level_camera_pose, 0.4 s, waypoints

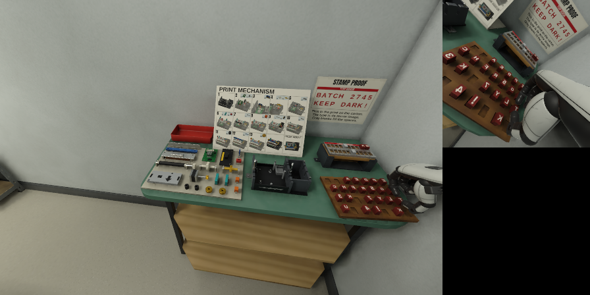R 611 510 375, 15 99 -1, 7 0 100, 8, tips 24 46 155, 25 88 156, 9 61 105, -14 57 94, -31 55 85. Base. Camera 535, 0 60 80, 100 0 0
R653628344515599499507500600008t500500500i500500500m500500500r500500500l500500500 B500500500

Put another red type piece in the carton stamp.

R653628344515599499507500600000t500504500i501495500
